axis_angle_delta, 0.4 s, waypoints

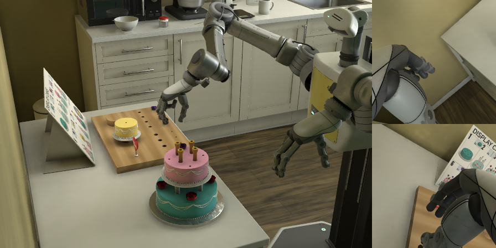R 653 -104 201, 1 0 -100, 99 -13 1, 34, tips 14 25 134, 26 76 135, 6 76 135, -11 43 71. L 463 500 344, 1 0 -100, -100 0 -1, 104, tips 9 10 133, 25 -112 135, 6 -113 135, -11 -113 131. Base. Camera 956 1390 947, -20 -87 -45, -97 23 -1

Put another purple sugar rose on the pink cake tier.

right position: -0.6 -14.0 -3.9; rotation: 0.01 0.12 0.99 2.9; gripper: 3.5; thumb: 0.0 0.0 0.0; index: 0.0 0.0 0.0; middle: 0.0 0.0 0.0; ring: 0.0 0.0 -0.1
left position: 0.0 0.0 0.0; rotation: 0.96 0.26 0.12 0.1
base: 0.0 0.0 0.0
